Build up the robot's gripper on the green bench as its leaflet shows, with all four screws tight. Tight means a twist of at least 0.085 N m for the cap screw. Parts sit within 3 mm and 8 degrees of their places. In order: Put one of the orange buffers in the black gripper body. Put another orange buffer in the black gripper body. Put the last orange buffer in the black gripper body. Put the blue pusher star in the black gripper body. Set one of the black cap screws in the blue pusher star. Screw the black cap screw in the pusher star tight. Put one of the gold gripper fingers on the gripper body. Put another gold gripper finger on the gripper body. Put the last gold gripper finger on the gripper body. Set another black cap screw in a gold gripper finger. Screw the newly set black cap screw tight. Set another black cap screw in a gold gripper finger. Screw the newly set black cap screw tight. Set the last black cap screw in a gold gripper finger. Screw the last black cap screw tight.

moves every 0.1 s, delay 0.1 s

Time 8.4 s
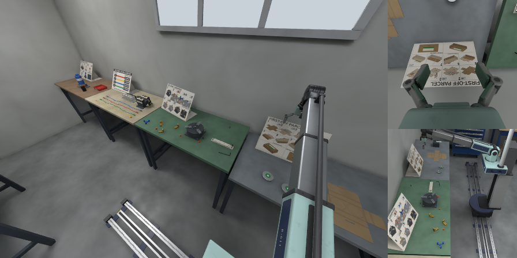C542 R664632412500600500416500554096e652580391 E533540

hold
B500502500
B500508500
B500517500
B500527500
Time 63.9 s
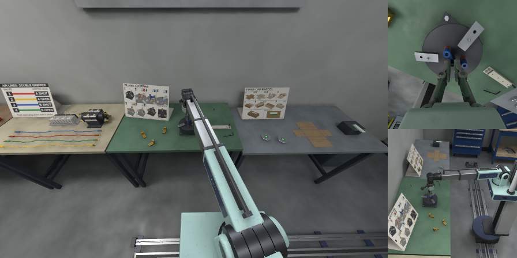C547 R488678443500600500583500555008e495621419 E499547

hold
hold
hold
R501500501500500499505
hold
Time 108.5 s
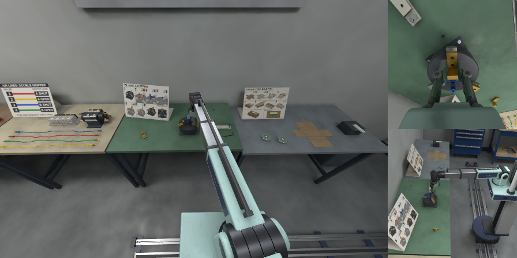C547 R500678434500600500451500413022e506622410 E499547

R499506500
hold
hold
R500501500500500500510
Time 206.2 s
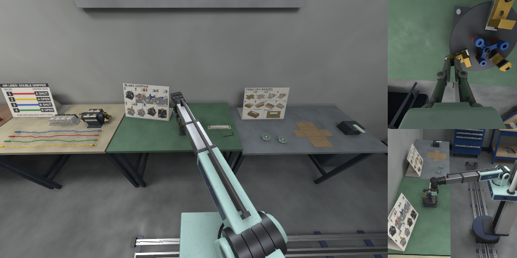C547 R471678433500600500598500517009e480622410 E499547

hold
R501504500
R501503500
hold
R500503500
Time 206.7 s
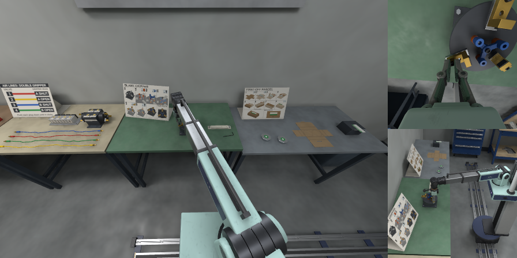C547 R471678433500600500598500517009e480622410 E499547

hold
R501504500
R502505501
R501504501
R501504500
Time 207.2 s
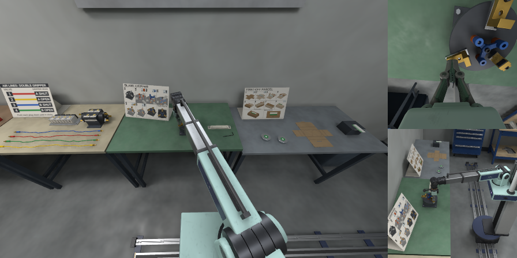C547 R471678433500600500598500517000e480622410 E499547

R500504499
R500503500
R499503501
hold
R499504500
R499504501
R499503503
hold
R500504503
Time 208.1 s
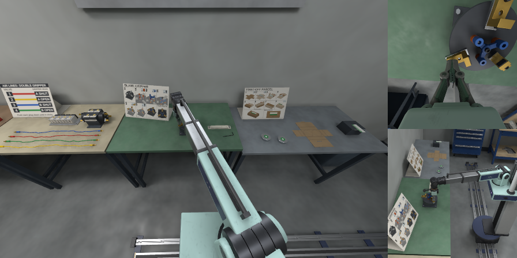C547 R471678433501600500599499517000e480622410 E499547

R500504502500500500507
R501504502500500500497
R502503501
hold
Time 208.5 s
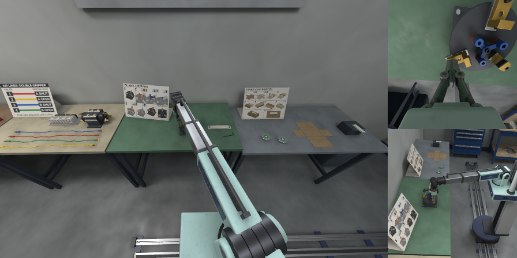C547 R471678433501600500598499517000e480622410 E499547

R502504500
R502504499500500500504
R502503498500500500497
R502503497
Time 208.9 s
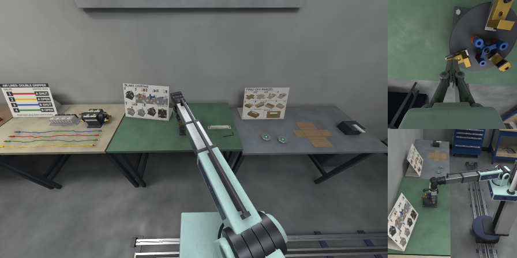C547 R471678433500600500598500517000e480621410 E499547

R501504497
R499504497500500499507
R498503497500500500497
R497503497
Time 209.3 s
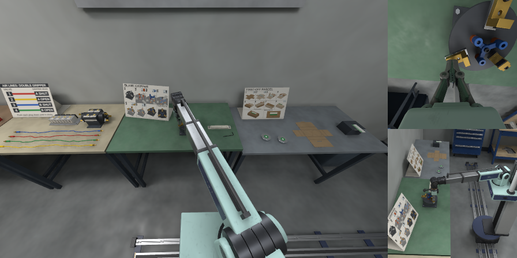C547 R471678433500600501599500517000e480621409 E499547

R497503498499500500500
R496503499
R496504501
R496504502500500500507
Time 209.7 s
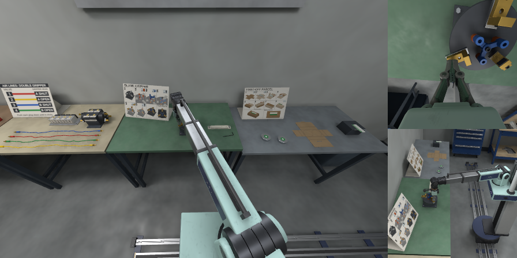C547 R471678432500600500599500517000e480621409 E499547

R496503503500500500497
R497503504500500500507
R497503505
R499504505
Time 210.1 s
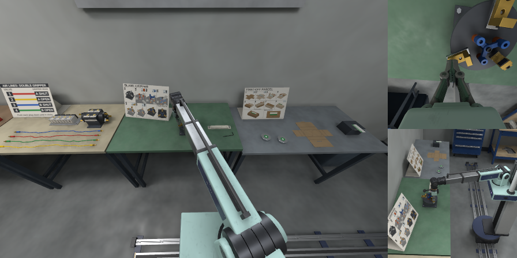C547 R470678433501600500599499517003e479621410 E499547

R501501500500500500500
hold
hold
R500501499
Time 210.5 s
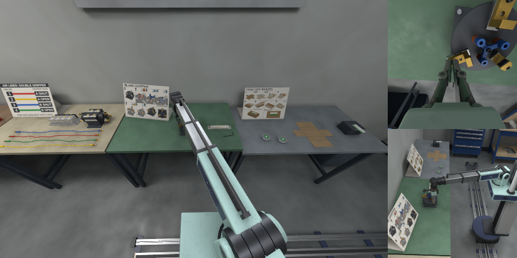C547 R470678433501600500599499517004e479621410 E499547

hold
R500500500
R500498500500500501500
R501496500500500501511
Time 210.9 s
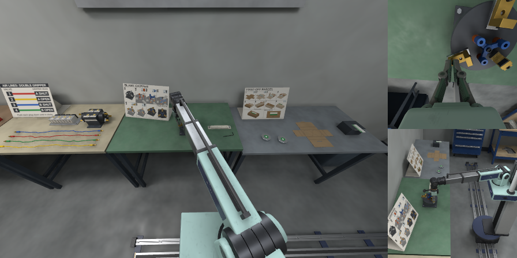C547 R470678433501600500599499517004e479621410 E499547

R502496500
R503498500
hold
hold
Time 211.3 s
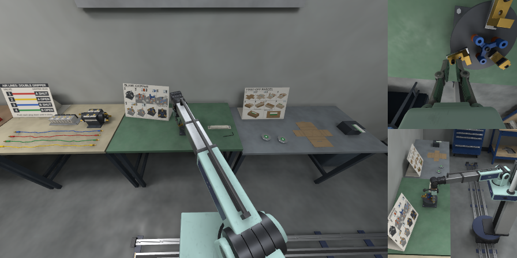C547 R471677432500600500599500517015e480620409 E499547

R500500500
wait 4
R500504500
R500507500
R500507500
hold
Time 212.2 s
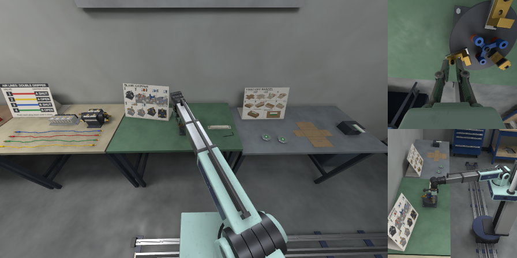C547 R471678432500600500599500517015e480622409 E499547

hold
hold
R500500500500500500492
hold
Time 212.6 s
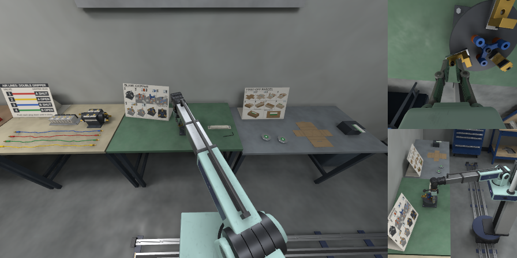C547 R471678432500600500599500517014e480622409 E499547

hold
hold
hold
R500501500500500500497
hold
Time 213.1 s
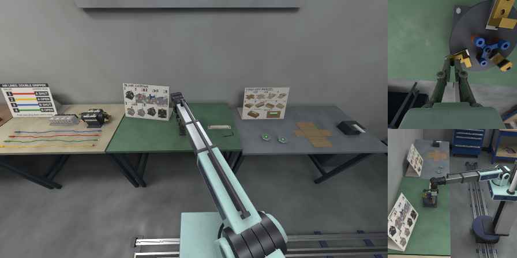C547 R471678432500600500599500517009e480622409 E499547

hold
hold
R500501500500523500500
R500501500500547500500
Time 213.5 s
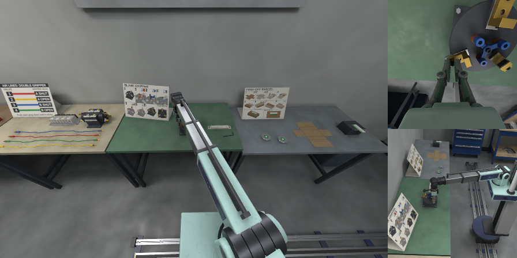C547 R471679433500600500599500516009e480622409 E499547

R500501500500565500500
R500501500500569500500
R500501500500570500500
R500501500500570500500
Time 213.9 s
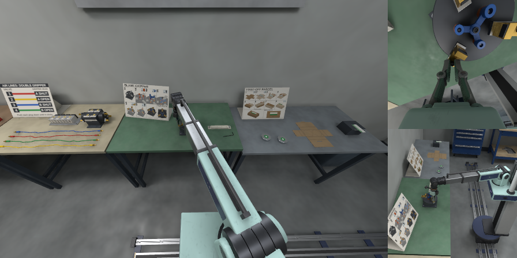C547 R471679433500600500578500438009e480622409 E499547

R500501500500570500500
R500501500500570500500
R500501500500571500500
R500501500500571500500
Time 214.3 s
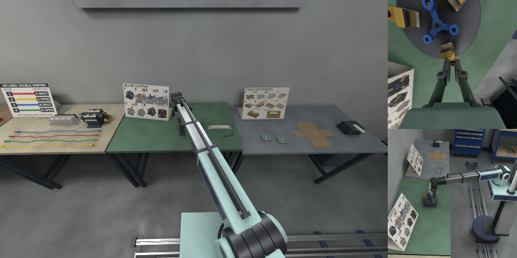C547 R471679433500600500516500401009e480622409 E499547

R500501500500571500500
R500501500500570500500
R500501500500570500500
R500501500500570500500
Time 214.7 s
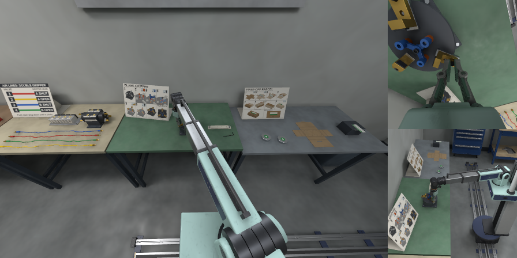C547 R471679433500600500437500422009e480622409 E499547

R500501500500570500500
R500501500500570500500
R500501500500571500500
R500501500500571500500
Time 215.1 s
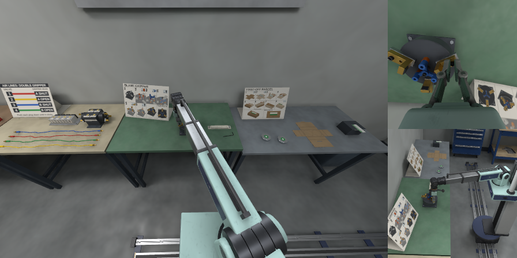C547 R471679433500600500400500495009e480622409 E499547

R500501500500571500500
R500501500500570500500
R500501500500570501500
R500501500500570501500
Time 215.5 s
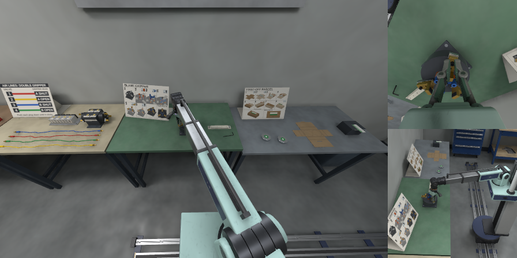C547 R471679433500600500430500572009e480622409 E499547

R500501500500570500500
R500501500500570500500
R500501500500570500500
R500501500500571500500
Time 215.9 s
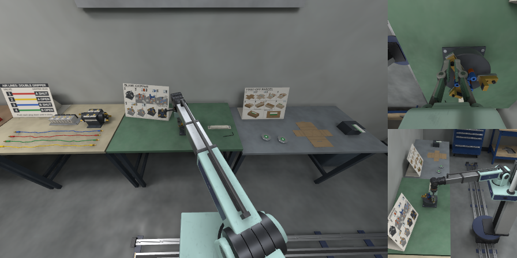C547 R471679433500600500517500599009e480622409 E499547

R500500500500571500500
R500500500500567500500
R500500500500547500500
hold
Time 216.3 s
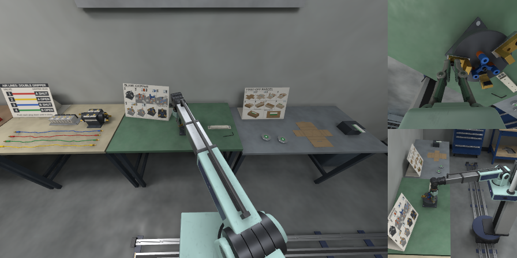C547 R471679432500600500578500563009e480622409 E499547

hold
R500500500500501500500
hold
R500500500500500500504
hold
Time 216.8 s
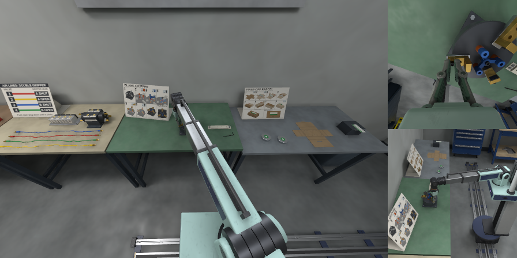C547 R471679432500600500585500553009e480622409 E499547

hold
hold
R500500500500496500500
R500500500500476500500
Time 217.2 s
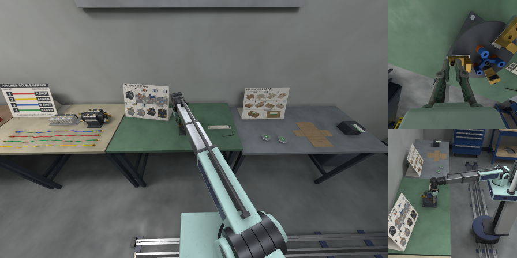C547 R471679432500600500585500553013e480622409 E499547

R500500500500452500500
R500500500500434500500
R500500500500428500500
R500500500500426500500
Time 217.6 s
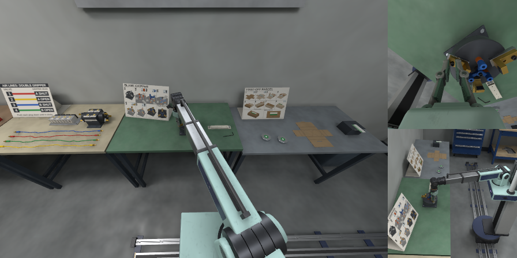C547 R471679432500600500534500594013e480622409 E499547

R500500500500426500500
R500500500500426500500
R500500500500426500500
R500500500500426500500
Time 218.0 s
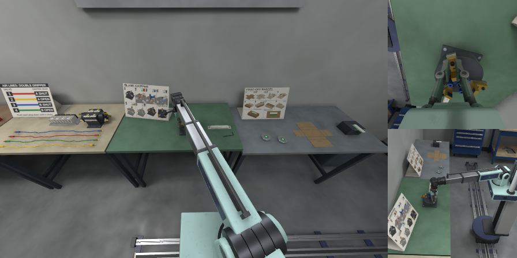C547 R471679432500600500458500591013e480622409 E499547

R500500500500426500500
R500500500500426500500
R500500500500426500500
R500500500500426500500
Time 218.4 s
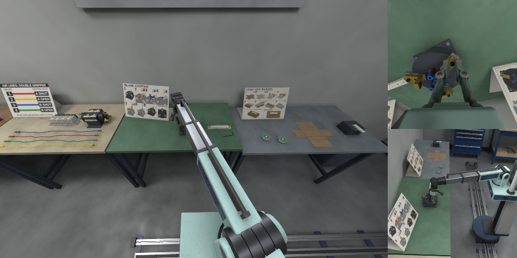C547 R471679432500600500403500525013e480622409 E499547

R500500500500426500500
R500500500500426500500
R500500500500426500500
R500500500500426500500
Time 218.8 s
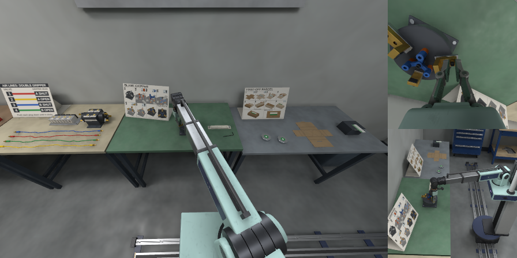C547 R471679432500600500419500441013e481622409 E499547

R500500500500426500500
R500500500500426500500
R500501500501426500500
R500501500501426500500
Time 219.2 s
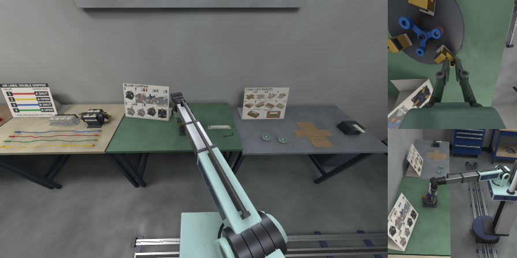C547 R471679432500600500495500400013e481622409 E499547

R500500500501426500500
R500500500500426499500
R500500500500426499500
R500500500500426500500
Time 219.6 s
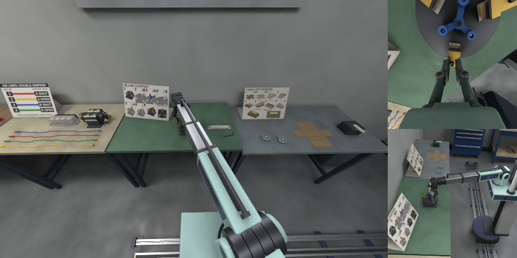C547 R471679432500600500574500433013e481622409 E499547

R500500500500430500500
R500500500500450500500
R500500500500474500494
hold
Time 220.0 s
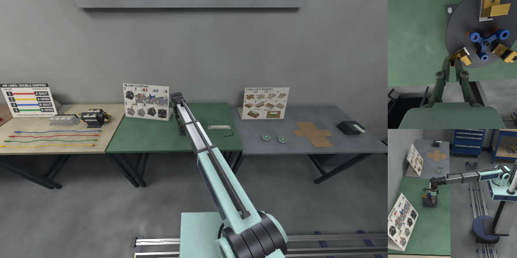C547 R471679432500600500600500503013e480622409 E499547

hold
hold
R500500500500504500500
R500500500500523500497
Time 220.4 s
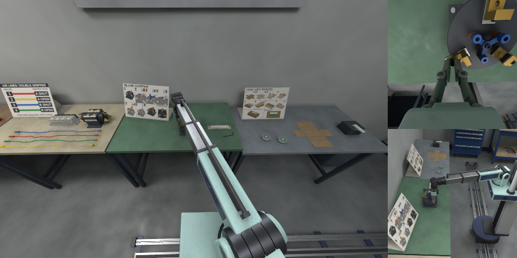C547 R471679432500600500600500504009e480622409 E499547

R500500500500545500500
R500500500500561500500
R500500500500567500500
R500500500500569500500
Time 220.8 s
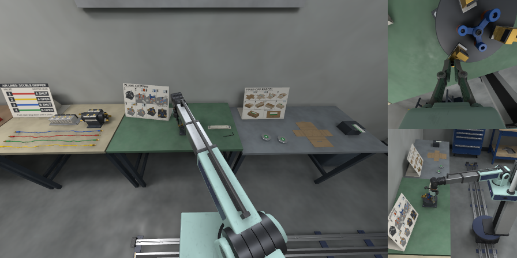C547 R471679432500600500589500454008e480622409 E499547

R500500500500569500500
R500500500500569500500
R500500500500569500500
R500500500500569500500
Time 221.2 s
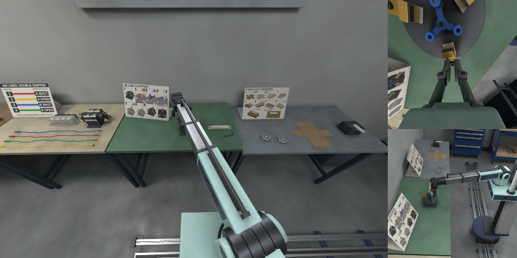C547 R471679432500600500516500401008e480622409 E499547

R500500500500569500500
R500500500500568500500
R500500500500568500500
R500500500500569500500
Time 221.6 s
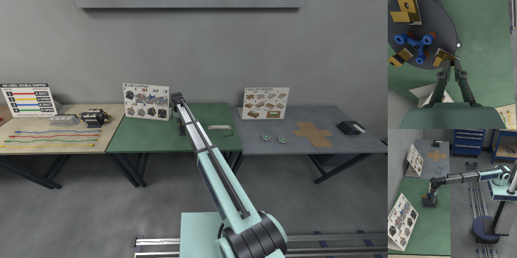C547 R471679433500600500439500421008e480622409 E499547

R500500500500569500500
R500500500500569501500
R500500500500569501500
R500500500500569501500
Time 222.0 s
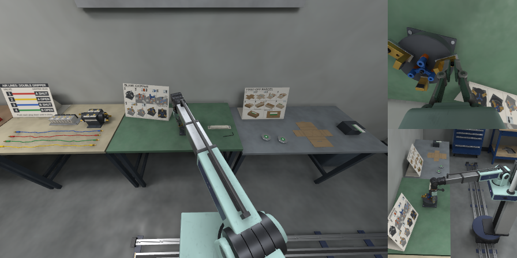C547 R471679433500600500400500492008e480622409 E499547

R500500500500569500500
R500500500500569500500
R500500500500568500500
R500500500500568500500
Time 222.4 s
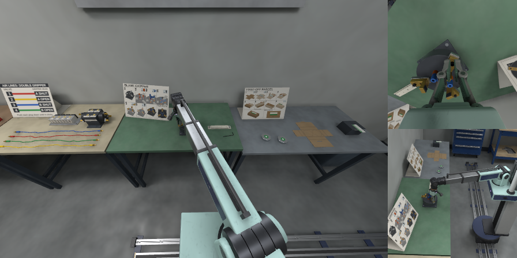C547 R471679433500600500420500560008e480622409 E499547

R500500500500569500500
R500500500500569500500
R500500500500569501500
R500500500500569501500
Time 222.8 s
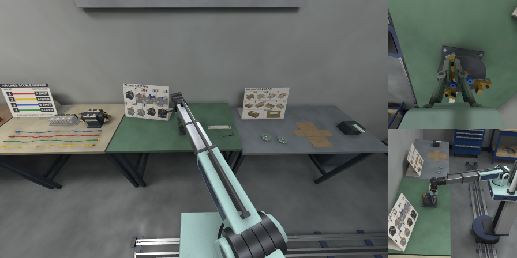C547 R471679433500600500499500600008e480622409 E499547

R500500500500569500500
R500500500500569500500
R500500500500565500500
R500500500500546500500
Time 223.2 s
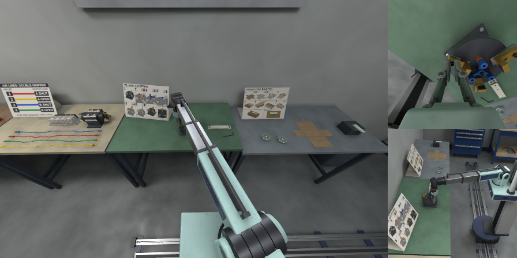C547 R471679432500600500565500576008e480622409 E499547

hold
R500500500500507500500
hold
hold
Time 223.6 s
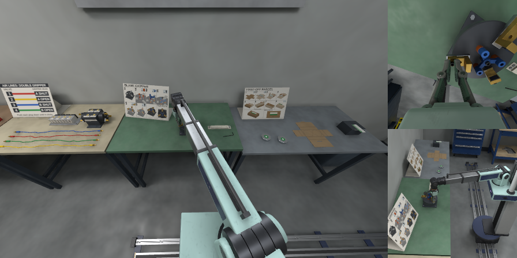C547 R471679432500600500585500552008e480622409 E499547

R500500500500500500505
hold
hold
hold
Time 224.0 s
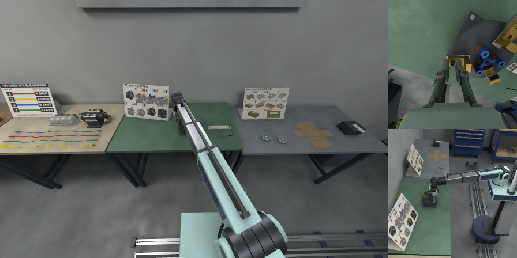C547 R471679433500600500585500552013e480623409 E499547

R500500500500496500500
R500500500500476500500
R500500500500452500500
R500500500500435500500
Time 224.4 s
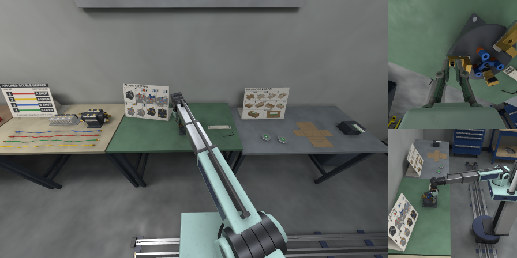C547 R471679432500600500577500564013e480623409 E499547

R500500500500429500500
R500500500500427500500
R500500500500427500500
R500500500500427500500
